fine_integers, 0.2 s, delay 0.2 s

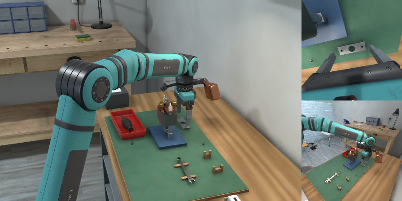R 652 521 53, 0 0 -100, -3 100 0, 104. Camera 218 -686 728, 21 88 -43, 97 -24 -1
65158,52082,5254,439,-31405,67,10444

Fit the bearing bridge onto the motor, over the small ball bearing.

65177,52109,4200,433,-31438,27,10444
